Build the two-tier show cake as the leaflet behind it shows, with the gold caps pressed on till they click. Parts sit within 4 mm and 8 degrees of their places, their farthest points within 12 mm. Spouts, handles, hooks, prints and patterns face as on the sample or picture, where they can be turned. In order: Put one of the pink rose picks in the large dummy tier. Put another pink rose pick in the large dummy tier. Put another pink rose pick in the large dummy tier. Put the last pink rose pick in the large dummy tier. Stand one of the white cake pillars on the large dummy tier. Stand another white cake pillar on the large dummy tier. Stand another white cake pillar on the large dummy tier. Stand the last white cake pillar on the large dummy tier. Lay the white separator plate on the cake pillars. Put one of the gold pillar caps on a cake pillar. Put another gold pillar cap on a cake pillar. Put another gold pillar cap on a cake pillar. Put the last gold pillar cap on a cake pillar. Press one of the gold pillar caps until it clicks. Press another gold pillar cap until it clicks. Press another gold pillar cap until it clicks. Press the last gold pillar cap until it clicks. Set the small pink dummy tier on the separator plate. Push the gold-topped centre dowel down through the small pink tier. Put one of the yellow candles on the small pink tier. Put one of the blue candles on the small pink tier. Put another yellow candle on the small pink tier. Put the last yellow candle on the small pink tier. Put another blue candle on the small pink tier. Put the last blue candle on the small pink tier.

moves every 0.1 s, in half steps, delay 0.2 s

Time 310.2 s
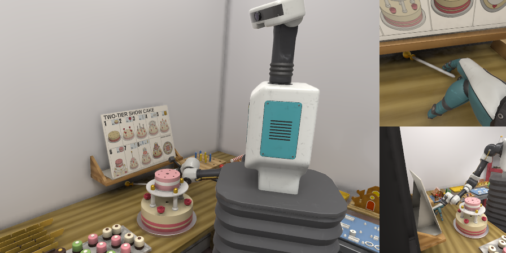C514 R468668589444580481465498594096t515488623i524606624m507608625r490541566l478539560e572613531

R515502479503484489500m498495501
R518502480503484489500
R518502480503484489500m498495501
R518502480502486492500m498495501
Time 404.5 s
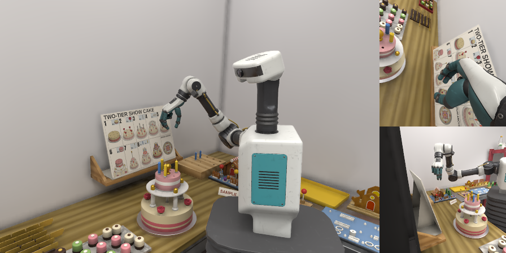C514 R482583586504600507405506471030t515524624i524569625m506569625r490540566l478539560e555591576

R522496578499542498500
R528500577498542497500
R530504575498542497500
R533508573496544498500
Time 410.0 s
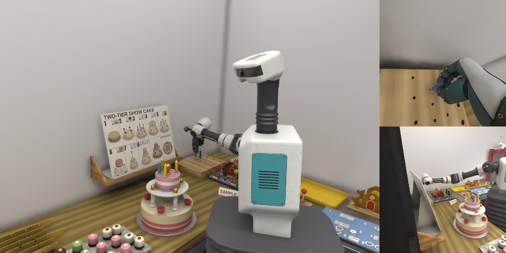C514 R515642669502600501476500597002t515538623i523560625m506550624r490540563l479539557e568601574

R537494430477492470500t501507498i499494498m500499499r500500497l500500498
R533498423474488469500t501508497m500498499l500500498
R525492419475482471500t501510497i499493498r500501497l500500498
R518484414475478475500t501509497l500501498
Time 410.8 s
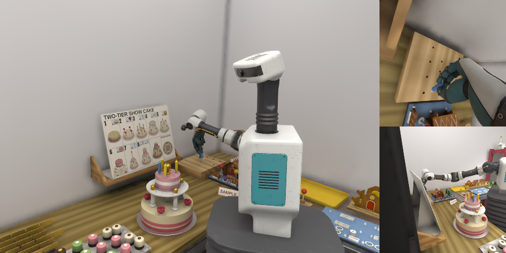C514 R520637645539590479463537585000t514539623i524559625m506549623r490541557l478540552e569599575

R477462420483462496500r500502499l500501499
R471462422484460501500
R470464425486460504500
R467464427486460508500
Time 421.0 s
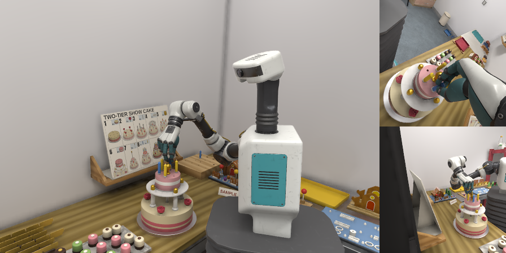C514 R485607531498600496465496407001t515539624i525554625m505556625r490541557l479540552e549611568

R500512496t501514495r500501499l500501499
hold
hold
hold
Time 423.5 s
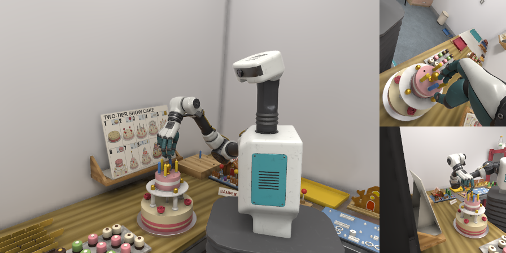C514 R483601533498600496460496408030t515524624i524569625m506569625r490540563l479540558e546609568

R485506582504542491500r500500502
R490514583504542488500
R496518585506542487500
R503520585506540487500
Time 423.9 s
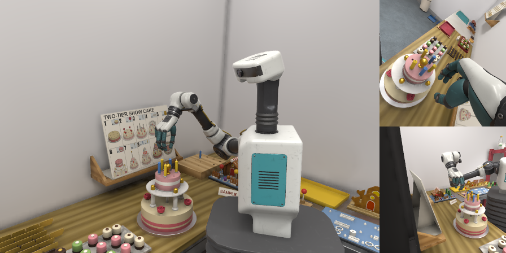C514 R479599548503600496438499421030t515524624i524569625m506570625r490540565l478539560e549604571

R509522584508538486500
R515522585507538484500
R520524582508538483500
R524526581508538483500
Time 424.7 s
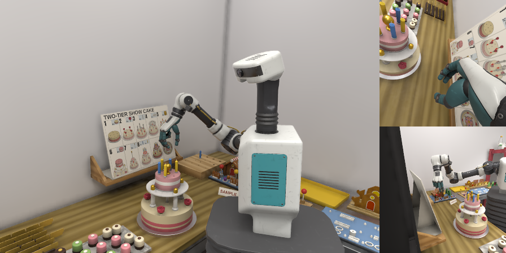C514 R484608583523597498408521466030t515524624i524569625m506570625r490540566l478539560e560598575

R546526571509538480500
R549524568509538480500
R550524566510538482500
R552524562510538482500
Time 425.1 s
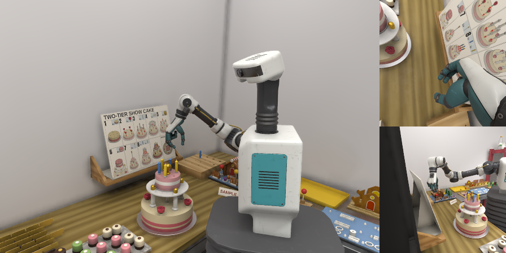C514 R490612596533594497406533488030t515524624i524569625m506570625r490540566l478539560e562597576

R553522559511538484500
R553522556509538485500
R555522555509538485500
R553522552510538487500
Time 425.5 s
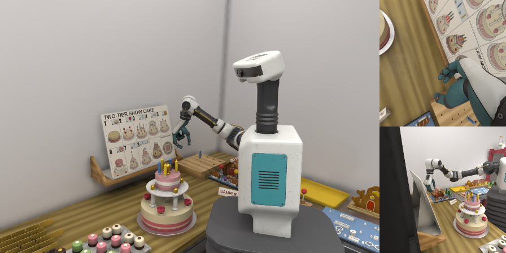C514 R500616610544589492412545516030t515524624i524569625m506570625r490540566l478539560e565596576

R552522550512540488500
R551522548513540490500
R551522548514540492500
R546524549513540494500
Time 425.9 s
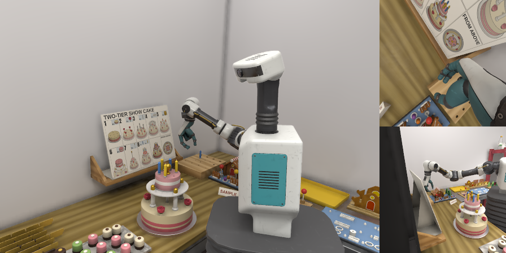C514 R508620622549586485423551540030t515524624i524569625m506570625r490540566l478539560e566596576

R544524548515540498500
R539526549517540501500
R536526551519540505500
R532526553520538509500
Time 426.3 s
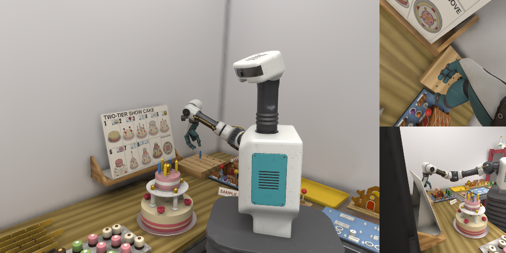C514 R515625633547586479439549562030t515524624i524569625m506570625r490540566l478539560e566597576

R527526556522536512500
R524524558524534516500
R520524558525532518500
R520522558527530521500
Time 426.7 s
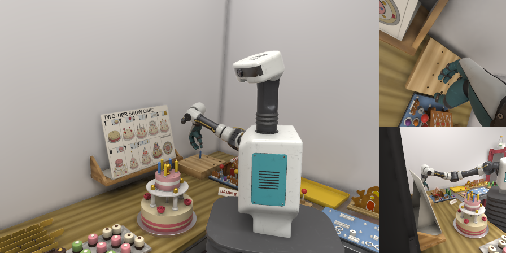C514 R518629645537590479454537581030t515524624i524569625m506570625r490540566l478539560e565598576

R518520559526526524500
R522514562527524525500
R524512563528522527500
R526514561529520529500
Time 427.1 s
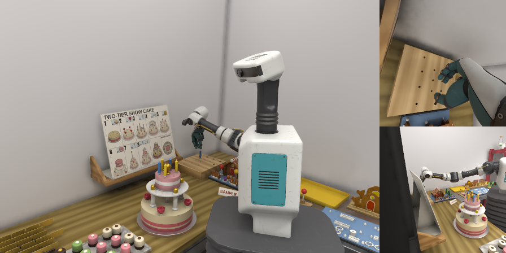C514 R518634657524596487465521591030t515524624i524569625m506570625r490540566l478539560e566598575

R531514558531518528500
R533520546526514524500
R530528526519510516500
R523528507512506512500
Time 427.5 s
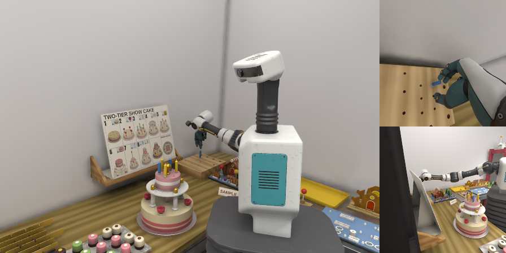C514 R520637672506600501476500597030t515524624i524569625m506570625r490540566l478539560e566599575

R515516491
hold
hold
hold
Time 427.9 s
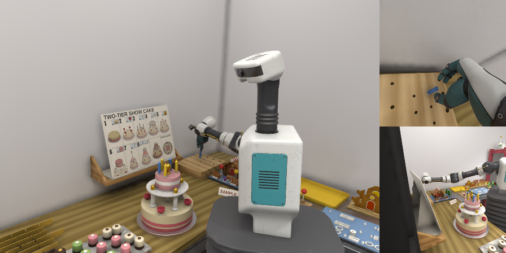C514 R521642679498600510480490598030t515524624i524569625m506570625r490540566l478539560e567601575

R516512481t500505500i500495500m500496500
R516530481
R514536480t500505500i500495500m500496500
R514524480t500504500i500495500m500495500
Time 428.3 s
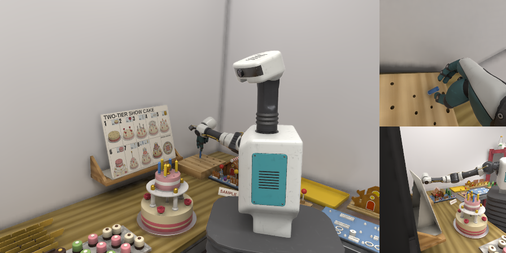C514 R522645679498600510480490598024t515527624i524566625m506567625r490540566l478539560e566602574

R514508480t500504500i500495500
Rt500504500i500495500m500495500
Rt500504500i500495500m500495500
Rt500504500i500495500m500495500
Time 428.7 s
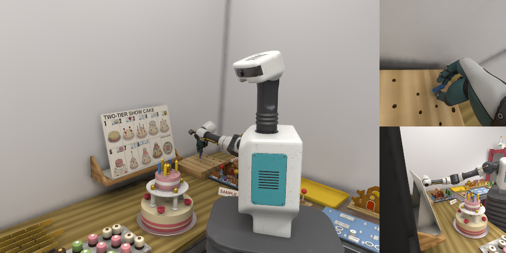C514 R521649679498600510480490598014t515532624i524560625m506562625r490540566l478539560e565604574

Rt500504500i500494500m500495500
Rt500504500i500494500m500495500
Rt500501500i500497500m500499500
Rt500505498i499498499m500498498r500501499l501500499
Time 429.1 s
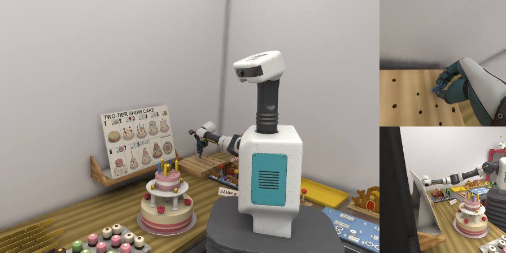C514 R521649679498600510480490598005t515535625i524554626m506557626r490540566l478539560e565604574

Rt501510496i498497498m500496497r500500497l501500497
Rt501511496m499495497
Rt500508497m499496498r500500497
R518492480t500507498m500495498r500500497l501500497
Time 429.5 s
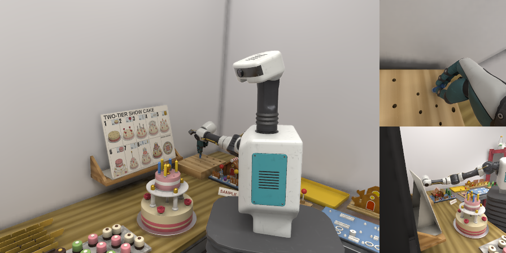C514 R521649679498600510480490598003t515537624i523553625m507557625r491540565l479539558e565604574

hold
Ri500497499r500500497
R516492481r499500497l500500498
hold
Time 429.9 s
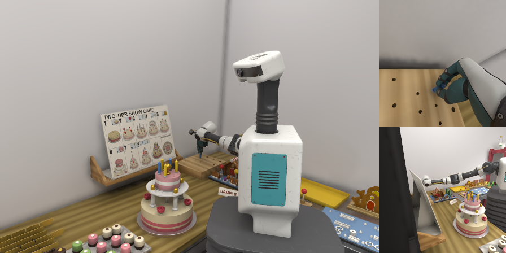C514 R522649679498600510480490598003t515537624i523553625m507557625r491540561l480539555e565604574

Ri499498499r500501497l500500498
R516484481
R516466481
R512442481m499494498r499501499l500501499
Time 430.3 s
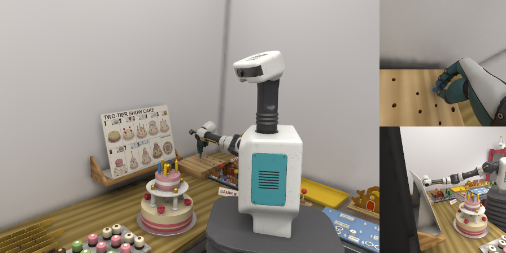C514 R522649679498600510480490598003t515537624i523552625m507557625r491540558l479539553e566603574

R501420478503498501500
R485406472502494503500
R468396463503488505500r500501499l500501499
R459392457503486505500
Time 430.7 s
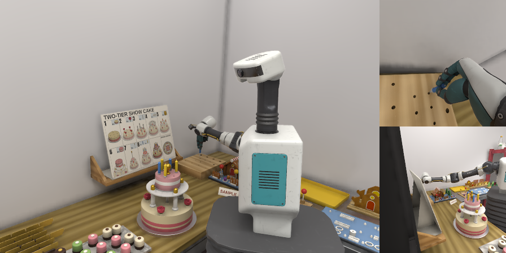C514 R520639678498599510479490597003t515537624i523552625m506557625r490541557l479540552e567600575

R455390453503484505500
R457392449504482507500t499508498i500499500r500502499l500501500
R459394445504480507500
R465394444504478507500
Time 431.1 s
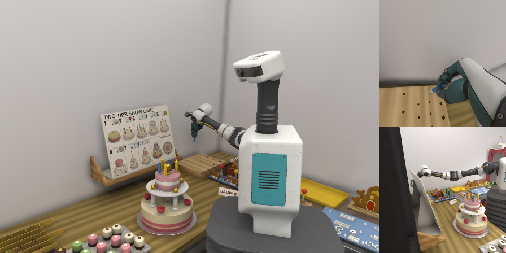C514 R508617672494599511468488594003t515537624i523553625m506557625r490542556l478541551e565594577

R469394439504478507500
R470398432504476507500
R474400427506474506500
R475404421506472506500
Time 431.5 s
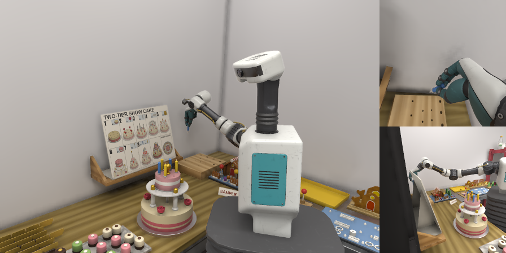C514 R499596662489599512455484588003t515537624i523553625m506557626r490543556l478542551e563590577

R476408416505468504500t499508497i500497499m500493497
R475416410505466504500i500498499m500494497
R473422402505462504500t499509497i499498499m500493497
R472432397506460501500t500510497i499498499m499492496
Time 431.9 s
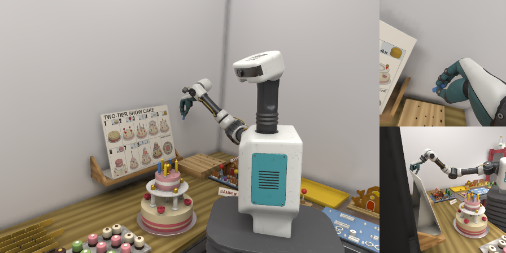C514 R494580650485598513441480578003t515537624i524552625m506557626r490543556l478542551e563588578

R473440395506458501500t500511496
R470452394504458500500i499497499
R470466394503458498500m500492496
R470478394503456498500
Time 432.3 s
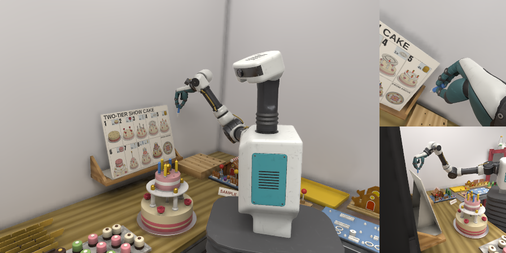C514 R487566630480597513421477557002t515538624i523552625m505557625r490543556l478542551e559585578

R473486395502456496500
R476492395502456496500
R476500395502456496500
R476506395503456493500
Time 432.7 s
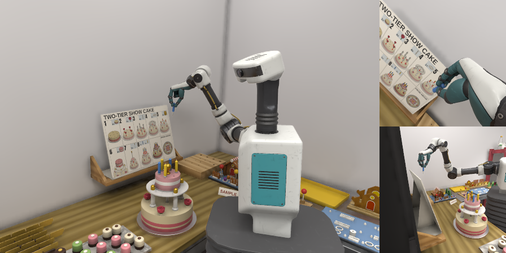C514 R482563613480597510409477535002t515537624i523552625m506557625r490543556l478542551e556586577

R478512396501456494500
R478514396500456493500t499509497i500499499
R484518397500458493500t499510497i500498499
R487520398499458494500t499511497
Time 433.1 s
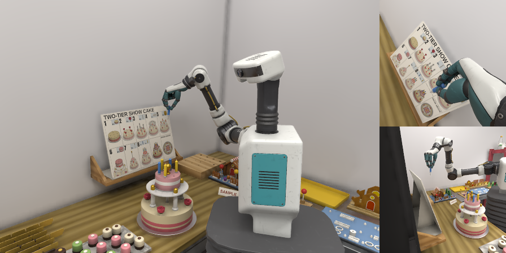C514 R477565591481598506402481504002t515537624i523552625m506557625r490543556l478542551e552588576

R490524396499456494500
R494526398499456494500
R495528397499456494500
R499530400499456494500
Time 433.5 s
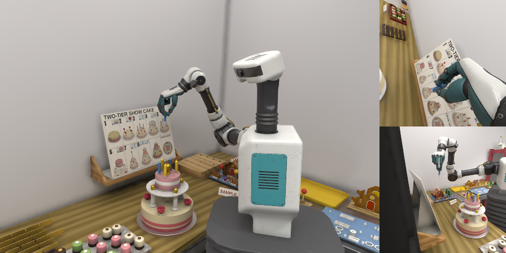C514 R475569573484599501404485477002t515538624i524552625m506557625r490543556l478542551e548591575

R504530399498456492500
R509530400498456492500
R512532401496458493500
R517532405497458495500
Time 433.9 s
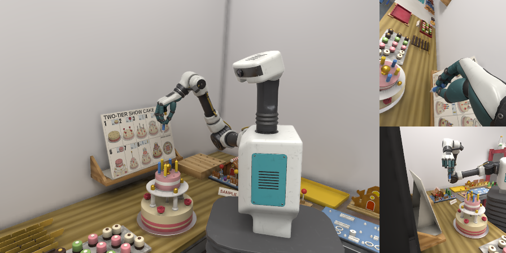C514 R476575554489599497414489450002t515538624i524552625m506557625r490543556l478542551e544595572

R522532406497456495500
R525532407495456496500
R527532411495456496500
R531534413495456496500
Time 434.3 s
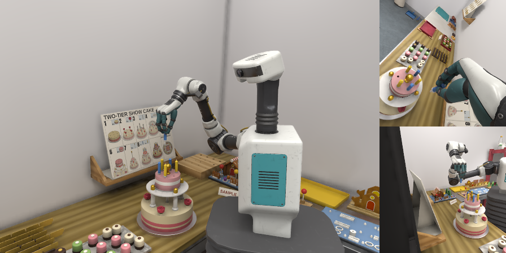C514 R480581537494600493431491429002t515538624i524552625m506557625r490543556l478542551e541599570

R534536418498456497500
R534544422500458500500t498511496m500491496
R534556430500460504500
R528564446501466506500t498507497i500499500m500492496
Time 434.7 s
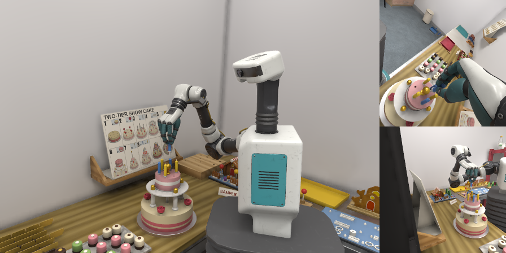C514 R486588522498599490453490412002t515538624i524552625m506557625r490543556l478542551e539605567

R517564466502478503500t498508497
R505552485t498510497m499491496
R500530493500498500500m499491496
hold
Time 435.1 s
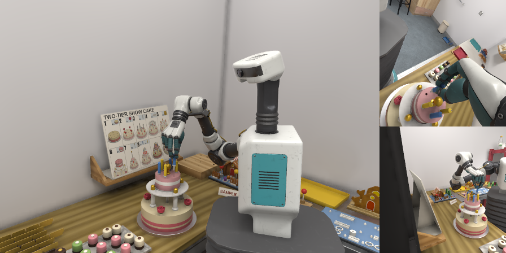C514 R490598516497600491468490406003t514537624i524552625m507557625r490543556l478542551e542610566

hold
hold
hold
Rt499511496m499490495
R497500495
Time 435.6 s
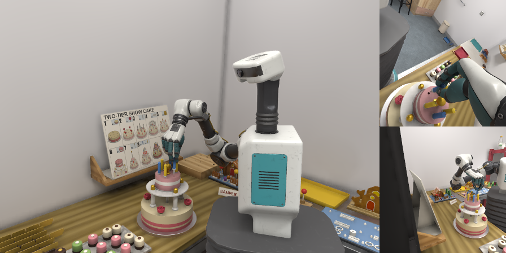C514 R490601516496599491468490406002t514537624i524552625m506557625r490543556l478542551e545612566

R495502496i499498499
hold
hold
R499500494i500499500
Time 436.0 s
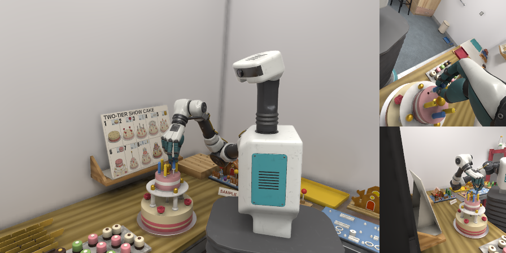C514 R490601516496599490468490406002t514538624i524552625m506557625r490543556l478542551e545612566

hold
Rt499509497m500491496
R499504494502500499500
R501510494503500498500
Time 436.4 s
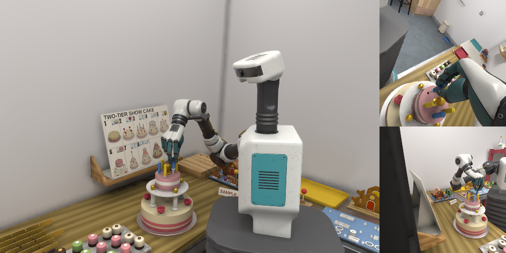C514 R490601516496599491468490406002t514538624i524552625m506557625r490543556l478542551e544613566

R503512493
R503508493503500498500
R500502493
hold
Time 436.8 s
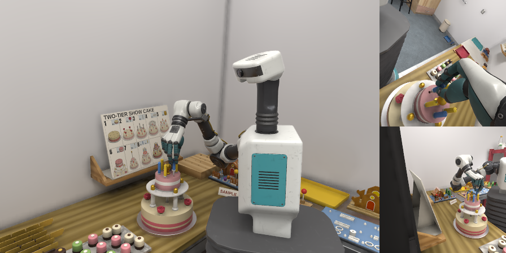C514 R490602516497600492468491406002t515537624i524552625m506557625r490543556l478542551e545613565

hold
R497500495
R497502495497498499500
R497508495
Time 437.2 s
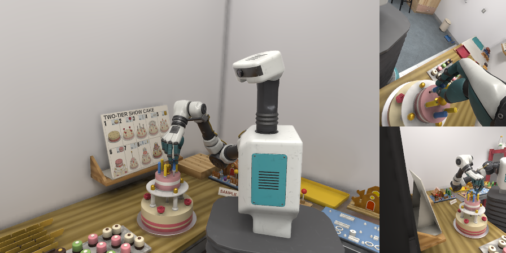C514 R490603516498600493468492406002t515537624i524552625m506557625r490543556l478542551e544614565

R499514494
R499522494
R501526494
R500526496
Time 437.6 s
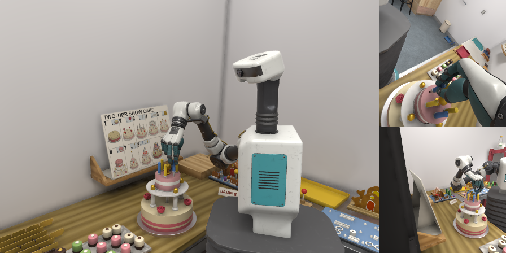C514 R490605516498600491469491405002t515537624i524552625m506557625r490543556l478542551e545615565

R500524496502500499500t500511496m499490495
R499516494
R499510494
hold
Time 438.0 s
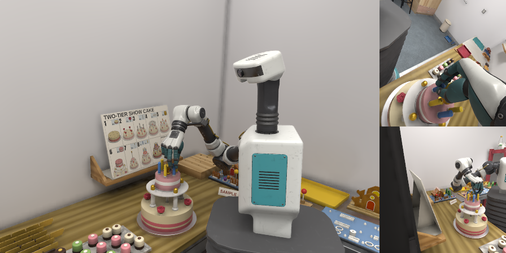C514 R490608516498600492468491406001t515538624i524552625m505557625r490543556l478542551e548616564

hold
R499504494t499505499m500495498
R499502494t500499500i500499500m500499500
Rt500498500i500502500m500502500
Rt500496500i500505500m500504500
hold
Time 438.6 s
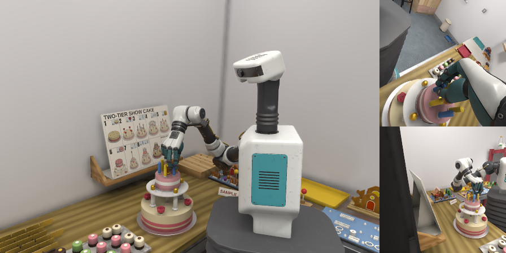C514 R490608516498600492468492406004t515536624i524552625m505558625r490543556l478542551e548617564

Rm500503500
Rt500499500m500499500
R500486493t500497500i500506500m500502500r500498504l501498502
R499464494i500506500m501502500l500499502
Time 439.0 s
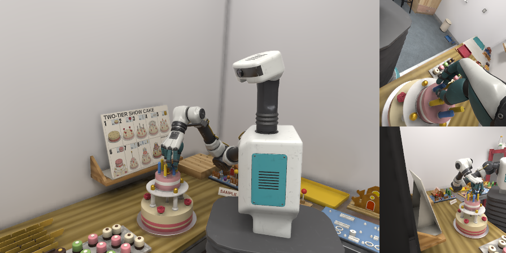C514 R490608516498600492468492406010t515534624i524557625m505561625r490543556l478542551e548617564

R499446494t500497500r500498507l501498506
R499442494r500500504l500500504
R500454493r500500504l500499503
Rl500500502
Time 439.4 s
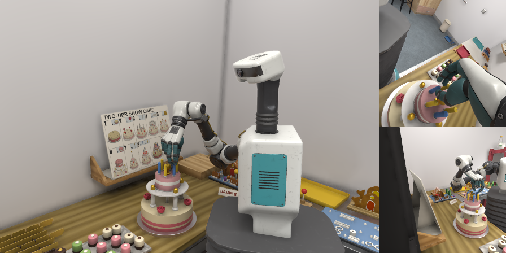C514 R490600516498600492468492406017t515531624i524563625m506563625r490541562l479540556e542613564

Rr500500502
R500500496r500500502
Rl500500501
R499496494t500493500i500507500m500507500r500499501
R503478493t500481500i500519500m500519500r500499501
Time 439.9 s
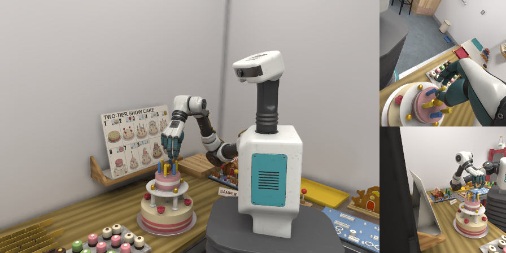C514 R490597516498600492468492406017t515531624i524563625m506563625r490541565l478540558e540611564

R513454490t500480500i500520500m500520500l501500501
R537432484t500485500
R564422477
R584420472
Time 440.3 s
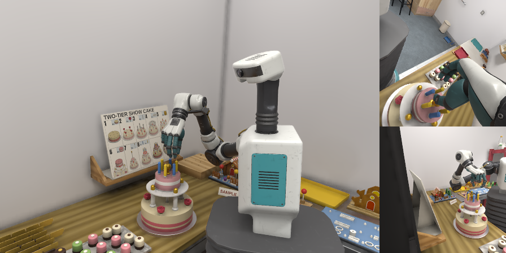C514 R491592516498600492468492406052t515513624i524581625m506581625r490540566l479540559e538606566

R586424473l500499500
R573438474
R552454477497500499500
R526474484
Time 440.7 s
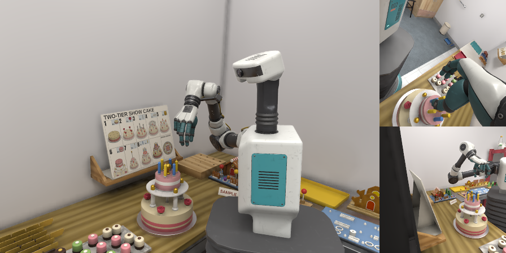C514 R507578512497600492468492406060t515509624i524584625m506584625r490540566l479539559e548589575

hold
hold
R498498492
hold
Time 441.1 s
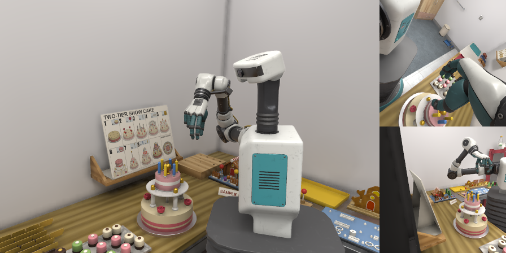C514 R512573511497600491468491406060t515509624i524584625m506584625r490540566l479539559e551585576

hold
hold
hold
R499496494
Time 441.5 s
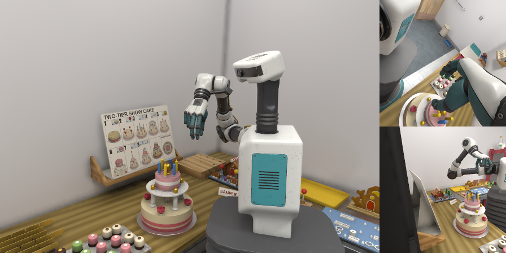C514 R512573511498600491468491406060t515509624i524584625m506584625r490540566l479539559e551585576

hold
hold
R498498492
hold
hold
